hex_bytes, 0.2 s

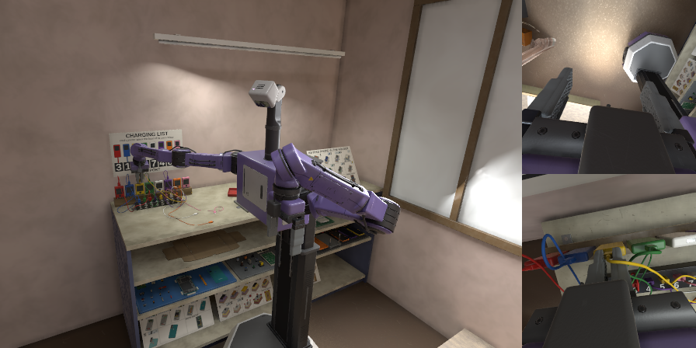R -694 610 1731, -19 93 31, 85 0 52, 11. L 72 403 714, 0 100 0, -51 0 86, 94. Base. Camera 753, 1 30 95, 100 -4 0

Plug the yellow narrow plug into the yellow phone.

800800800800800800FFF800800800800800800000800800800
